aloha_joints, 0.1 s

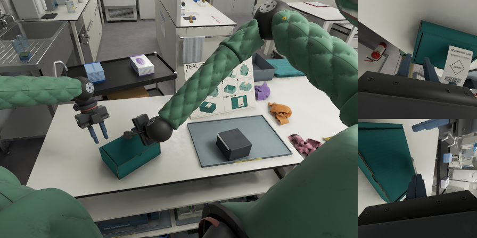R joints 101 13 -127 115 21 -64 27, 736 126 169, 77 27 -57, 54 19 82, 0. L joints 102 43 -123 96 115 -73 61, 756 260 155, -32 -11 -94, 34 -94 -1, 30. Torso joints 816. Base. Camera 43 235 774, 72 -31 -62, -39 -92 2
[1.779, 0.758, -2.151, 1.667, 2.013, -1.279, 1.066, 0.27, 1.771, 0.226, -2.221, 2.015, 0.359, -1.123, 0.469, 0.00, 0.816, 0.000, 0.000, 0.000]

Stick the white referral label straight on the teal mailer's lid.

[1.778, 0.758, -2.151, 1.666, 2.014, -1.279, 1.064, 0.27, 1.771, 0.226, -2.220, 2.014, 0.360, -1.122, 0.471, 0.00, 0.816, 0.000, 0.000, 0.000]
